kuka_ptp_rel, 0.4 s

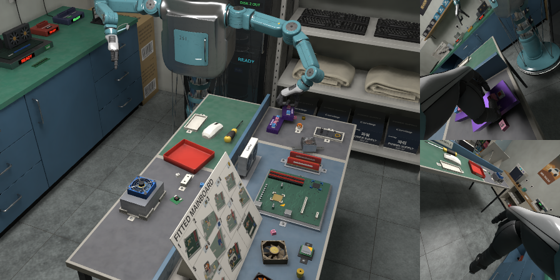R joints 38 88 -29 133 77 -57 23, 407 -309 1012, 0 1 -100, 90 43 0, 72, tips 15 -12 123, 15 106 124, 6 44 74. L joints 92 82 -114 55 142 -82 -119, 349 583 887, 0 0 -100, -20 98 0, 14, tips 17 -27 105, 17 -67 108, 6 -44 74. Torso joints 305. Base. Camera 2210 803 1987, -77 -26 -58, -32 95 1

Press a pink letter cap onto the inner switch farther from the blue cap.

R: PTP_REL {A1 -0.09, A2 0.26, A3 -0.05, A4 0.01, A5 0.10, A6 0.30, A7 -0.06}
R: GRIP(72.1)
L: PTP_REL {A1 5.44, A2 4.04, A3 3.04, A4 6.49, A5 -7.79, A6 -0.94, A7 7.55}
L: GRIP(15.5)
L: SET_thumb({thumb_x 0.0, thumb_y 1.9, thumb_z 0.5})
